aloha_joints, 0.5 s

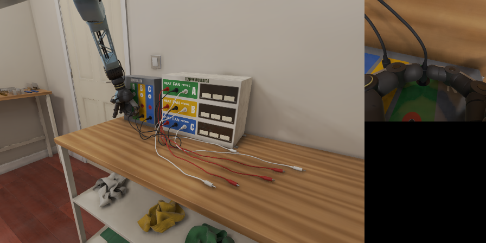R joints -40 88 -2 50 -24 40 -37, 784 491 880, 25 -16 -95, -6 98 -18, 4, tips 0 -16 159, 30 123 159, 0 11 161, -30 123 159. Torso joints 836. Camera 39 -326 1222, 81 49 -33, 53 -85 3
[-0.697, 1.529, -0.027, 0.867, -0.419, 0.694, -0.643, 0.03, 0.000, -0.016, 0.159, 0.030, 0.123, 0.159, 0.000, 0.011, 0.161, -0.030, 0.123, 0.159, 0.836]

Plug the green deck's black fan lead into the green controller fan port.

[-0.698, 1.532, -0.036, 0.854, -0.427, 0.681, -0.641, 0.00, 0.000, 0.006, 0.143, 0.030, 0.127, 0.154, 0.000, -0.022, 0.134, -0.030, 0.131, 0.151, 0.836]
